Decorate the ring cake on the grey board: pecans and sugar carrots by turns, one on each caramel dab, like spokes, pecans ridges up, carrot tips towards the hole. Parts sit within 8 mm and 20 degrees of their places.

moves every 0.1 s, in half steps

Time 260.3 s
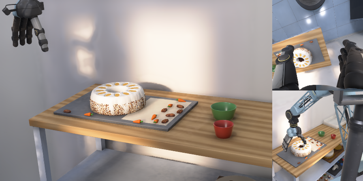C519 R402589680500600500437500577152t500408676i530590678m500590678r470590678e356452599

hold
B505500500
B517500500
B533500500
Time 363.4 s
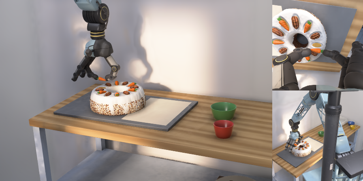C519 R464637701500600500409500542035t500468658i530613666m500526659r470611668e421483637

R500536500500498500500
R500530500t500502499m500498500
R498518499t500501500m500499500
R499510497t500499500m500501500
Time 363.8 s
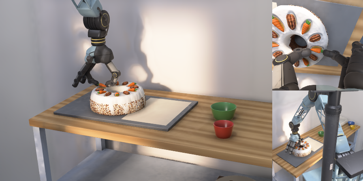C519 R464643701500600500409500542035t500468658i530613666m500526660r470611668e423486639

hold
R500502500t500498500m500501500
Rm500501500
Rt500496500i500501499m500504500r500502499
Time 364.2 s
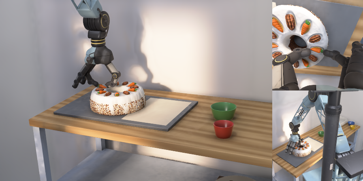C519 R464644701500600500409500542037t500467658i530613666m500527660r470611668e424486639

Rt500495500m500505500
Rt500495500
Rt500496500
R500492500t500498500i500502499r500501499
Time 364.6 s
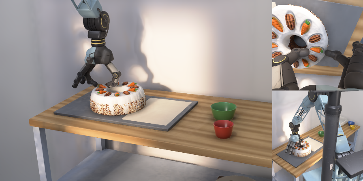C519 R464644701500600500409500542046t500462658i530614665m500532660r470613667e424486639

R500482500t500501500i500506496r500506495
R499464497t500503500i500507494r500509493
R497448497t500501501i500506495m500503501r500509493
R491430492t500497506i500505496m500506506r500507495
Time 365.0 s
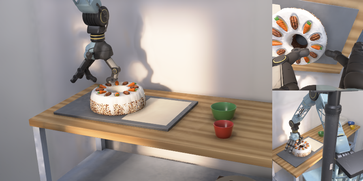C519 R464637701500600500409500542046t500464658i530619662m500533660r470620661e421482636

R484418482t500494509m500508509
R470412468i500504496r500502498
R458414456t500497504
R443426445t500497503r500503497
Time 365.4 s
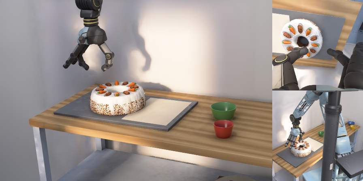C519 R458620695500600500409500542060t500458667i530621660m500541669r470622659e412469626

R434440436t500499500i500505496
R431458433t500500499i500503497
R435472435i500504497
R449484447i500501499
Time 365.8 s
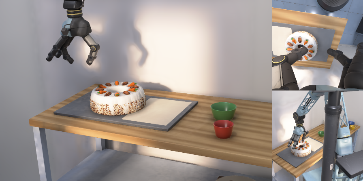C519 R444610681501600501409500542061t500456668i530624657m500541669r470622659e399457615

R465492465
R482498481
Ri500502498
hold
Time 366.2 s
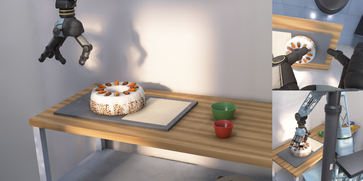C519 R439609676500600500409500542060t500457667i530623659m500541669r470622659e395455612

hold
hold
hold
hold
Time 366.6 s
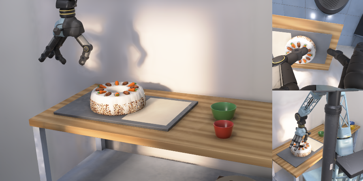C519 R439609676500600500409500542060t500457667i530623659m500541669r470622659e395455612

hold
hold
hold
hold
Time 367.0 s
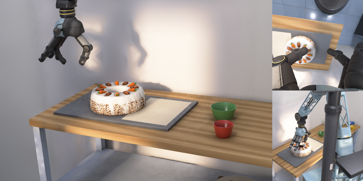C519 R439609676500600500409500542060t500457667i530623659m500541669r470622659e395455612

done
